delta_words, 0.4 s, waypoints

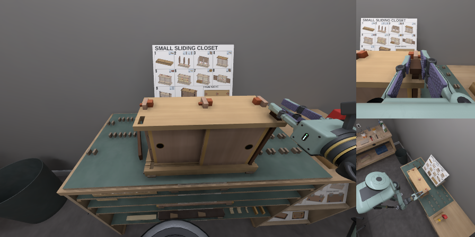R 302 187 297, -5 5 100, 100 -1 5, 23. Base. Camera 511, 0 60 80, 100 0 0

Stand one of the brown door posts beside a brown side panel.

R down 10 tipaway 0 close 23 B501500500
